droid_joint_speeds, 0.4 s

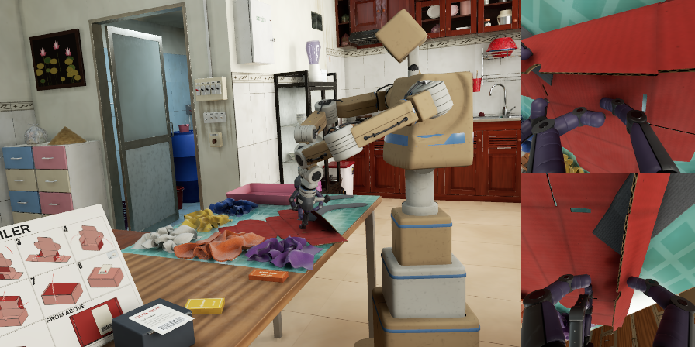R joints 86 5 -112 74 -52 6 -36, 414 -36 844, 0 27 -96, -96 -27 -8, 47, tips 0 -31 130, 0 33 131. L joints 69 15 -93 78 -52 -17 68, 436 49 813, 19 -35 -92, -21 90 -38, 0, tips 0 -5 144, 0 -12 108. Torso joints 538. Base. Camera 390 1700 1287, 11 -98 -16, -99 -10 -7

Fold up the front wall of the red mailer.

[-0.01, -0.04, -0.01, -0.10, -0.02, 0.07, -0.03, 0.67, 0.000, 0.013, 0.000, 0.000, 0.012, 0.005, 0.00, 0.00, 0.00, -0.01, 0.00, 0.01, 0.00, 0.85, 0.000, 0.006, 0.001, 0.000, 0.000, 0.000, 0.000, 0.000, 0.000, 0.000]
